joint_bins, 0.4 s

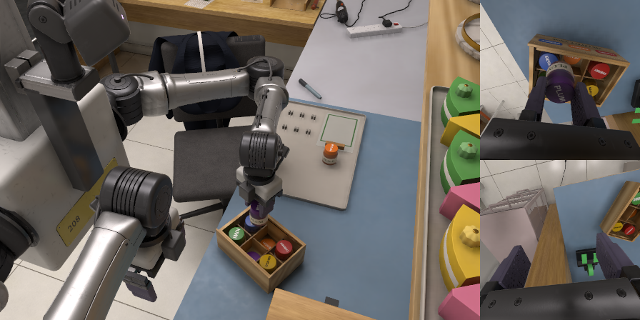R joints 108 40 -78 129 -63 99 -87, 340 -130 303, 0 0 -100, 0 100 0, 94. L joints 83 43 -79 124 89 -98 -36, 418 157 148, 0 0 -100, 89 -45 0, 37. Torso joints 214. Camera 592 -395 877, -26 66 -71, 94 34 -3

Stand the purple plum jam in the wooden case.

128 128 128 128 128 128 128 255 129 94 125 112 125 126 145 70 128
